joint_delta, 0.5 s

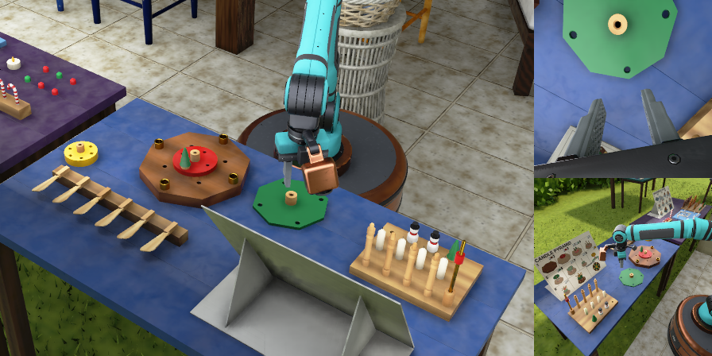R joints -25 13 88 0 79 -20, 721 307 138, 0 -1 -100, -71 70 0, 40. Camera 1942 958 1230, -67 -40 -62, -54 84 5

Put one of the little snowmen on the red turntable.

R375536444500518544500
